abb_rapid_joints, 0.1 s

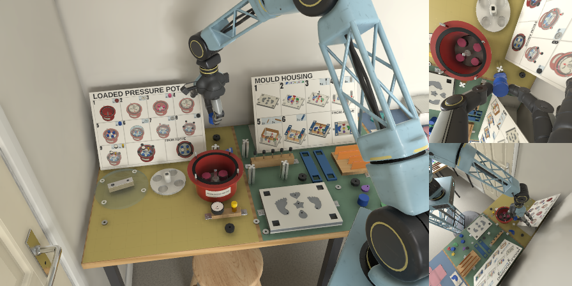R joints 37 41 18 89 -20 51 25, 732 -342 232, 2 -8 -100, 81 -59 6, 29, tips 0 -27 176, 30 126 155, 0 25 178, -30 126 155. Torso joints 559. Camera 137 536 974, 43 -64 -64, -85 -53 -4
MoveAbsJ [37.5,40.6,17.7,88.6,-19.8,51.1,24.6], vmax, fine, tool0;
g_MoveTo 29.1;
Set_thumb [0.0,-27.1,176.0];
Set_index [30.3,126.1,155.4];
Set_middle [0.0,25.3,178.1];
Set_ring [-30.3,126.4,155.3];
Set_torso [559.0];

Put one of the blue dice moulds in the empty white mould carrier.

MoveAbsJ [30.9,41.1,16.0,89.4,-19.3,50.2,34.7], vmax, fine, tool0;
g_MoveTo 14.4;
Set_thumb [0.0,-21.4,174.3];
Set_index [30.3,125.8,155.8];
Set_middle [0.0,15.1,175.3];
Set_ring [-30.3,126.1,155.6];
